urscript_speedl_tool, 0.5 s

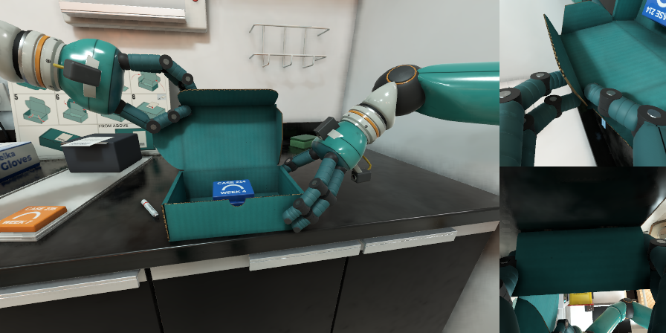R 54 155 289, -73 67 -13, 17 -1 -99, 111, tips 0 -67 147, 12 60 149, -12 64 148. L -102 16 335, 85 31 43, -30 95 -8, 7, tips 0 10 141, 12 -20 146, -12 -8 142. Base. Head -3 20. Camera 182, 0 34 94, 100 0 0

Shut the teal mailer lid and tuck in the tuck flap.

speedl(in_tool([0.000, 0.000, 0.000, 0.00, 0.00, 0.00]), a=5) # right
rq_move(59) # right
set_thumb([0.000, 0.000, 0.000]) # right
set_index([0.000, 0.000, 0.000]) # right
set_middle([0.000, 0.000, 0.000]) # right
speedl(in_tool([0.004, 0.015, 0.004, -0.01, -0.28, 0.44]), a=5) # left
rq_move(255) # left
set_thumb([0.000, -0.056, -0.027]) # left
set_index([0.000, 0.048, -0.019]) # left
set_middle([0.000, 0.050, -0.021]) # left
set_base([0.000, 0.000, 0.000])
set_head([0.00, 0.00])
